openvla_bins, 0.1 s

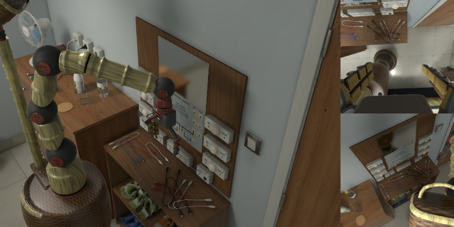R -23 129 1484, 0 80 60, 62 47 -63, 132. Base. Camera 1513, 0 -80 -60

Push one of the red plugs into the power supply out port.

128 134 132 128 128 128 255 128 128 128
